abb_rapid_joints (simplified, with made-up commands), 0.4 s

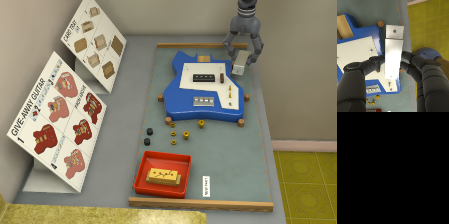R joints 134 55 -130 113 -79 21 -39, 671 -414 131, -1 0 -100, -100 -1 1, 36, tips 0 -30 176, 15 29 178, -15 29 178. Torso joints 549. Base. Camera 490 762 911, 29 -68 -67, -93 -35 -5
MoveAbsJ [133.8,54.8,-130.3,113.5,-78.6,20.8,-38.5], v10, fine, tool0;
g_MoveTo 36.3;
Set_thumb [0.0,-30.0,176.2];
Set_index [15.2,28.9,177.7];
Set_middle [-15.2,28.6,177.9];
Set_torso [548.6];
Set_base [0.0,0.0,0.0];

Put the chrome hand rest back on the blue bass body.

MoveAbsJ [131.4,52.0,-129.3,108.9,-78.1,21.3,-22.2], v100, fine, tool0;
g_MoveTo 21.3;
Set_thumb [0.0,-20.1,173.5];
Set_index [15.2,21.1,175.7];
Set_middle [-15.2,19.8,175.9];
